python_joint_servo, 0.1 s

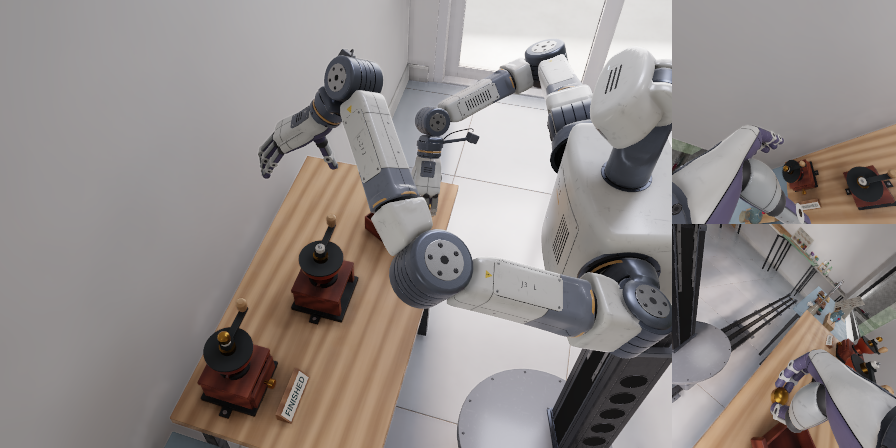R joints -20 77 0 120 103 -60 -66, 341 -314 139, 0 0 -100, 12 99 0, 19, tips 15 30 125, 23 63 125, 6 65 125, -10 42 57, -22 42 51. L joints 111 5 -74 69 70 -98 60, 608 -48 546, 0 0 -100, -100 0 0, 96, tips 15 12 123, 21 -106 124, 4 -106 125, -13 -107 122, -28 -104 102. Torso joints 780. Base. Camera 444 772 1333, 9 -65 -76, -100 -7 -6
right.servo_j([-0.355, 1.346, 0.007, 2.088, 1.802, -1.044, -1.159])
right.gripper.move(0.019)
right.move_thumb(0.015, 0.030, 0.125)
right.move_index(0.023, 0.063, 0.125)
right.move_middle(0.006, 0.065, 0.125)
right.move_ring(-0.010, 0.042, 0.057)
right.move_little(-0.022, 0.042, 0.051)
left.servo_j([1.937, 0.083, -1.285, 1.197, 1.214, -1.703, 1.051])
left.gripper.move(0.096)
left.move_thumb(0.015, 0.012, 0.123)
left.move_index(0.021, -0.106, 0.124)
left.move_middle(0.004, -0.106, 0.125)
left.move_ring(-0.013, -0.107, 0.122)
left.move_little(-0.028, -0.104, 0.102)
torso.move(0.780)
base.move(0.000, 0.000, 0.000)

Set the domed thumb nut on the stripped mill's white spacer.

right.servo_j([-0.059, 1.247, -0.154, 2.088, 1.704, -1.147, -0.975])
right.gripper.move(0.004)
right.move_thumb(0.016, 0.041, 0.122)
right.move_index(0.023, 0.058, 0.123)
right.move_middle(0.006, 0.058, 0.122)
right.move_ring(-0.011, 0.042, 0.056)
right.move_little(-0.021, 0.042, 0.051)
left.servo_j([1.938, 0.082, -1.285, 1.196, 1.214, -1.704, 1.051])
